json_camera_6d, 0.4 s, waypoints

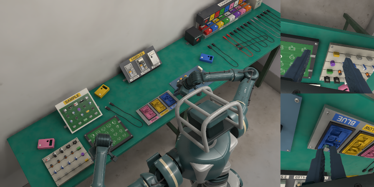R 215 -2 1715, -44 39 81, -30 78 -55, 11. L -209 314 1439, -21 50 84, -79 42 -44, 60. Base. Camera 1474, -3 -59 -81
{"right": {"position": [0.215, -0.002, 1.715], "rotation": [0.846, 0.484, 0.225, -0.302, 0.782, -0.545], "gripper": 0.011}, "left": {"position": [-0.209, 0.314, 1.439], "rotation": [0.574, 0.758, -0.308, -0.792, 0.421, -0.442], "gripper": 0.060}, "base": [0.000, 0.000, 0.000]}

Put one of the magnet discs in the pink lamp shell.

{"right": {"position": [0.104, 0.057, 1.684], "rotation": [0.631, 0.775, 0.034, -0.705, 0.591, -0.391], "gripper": 0.009}, "left": {"position": [-0.209, 0.314, 1.440], "rotation": [0.575, 0.758, -0.308, -0.792, 0.421, -0.442], "gripper": 0.060}, "base": [0.000, 0.000, 0.000]}
